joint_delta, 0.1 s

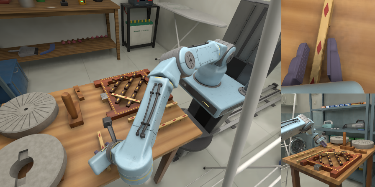R joints -12 75 40 48 -118 110 -93, 736 170 21, 23 -67 -71, -95 -32 0, 31. Torso joints 465. Base. Camera 755 413 492, -36 -63 -68, -89 45 6

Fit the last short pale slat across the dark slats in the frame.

R501499501503500498501500
